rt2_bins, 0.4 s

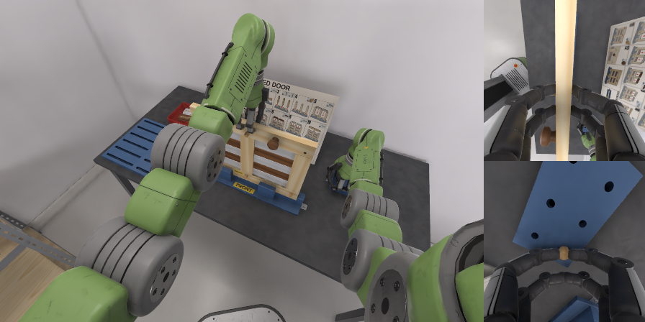R 546 -457 747, 1 14 -99, -100 4 0, 8, tips 20 -12 130, 18 12 130, -18 4 130, -18 -5 130. L 618 -115 1057, 0 0 -100, 82 -57 0, 15, tips 18 14 145, 18 -17 146, -18 -17 145, -18 14 145. Base. Head -9 52. Camera 110 -14 1531, 61 -9 -79, -15 -99 0

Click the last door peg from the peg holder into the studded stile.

0 127 128 154 128 128 128 255 128 128 128 128 128 128 128 128 128 128 128 128 128 128 128 128 128 128 255 128 128 128 128 128 128 128 128 128 128 128 128 128 128 128 128 128
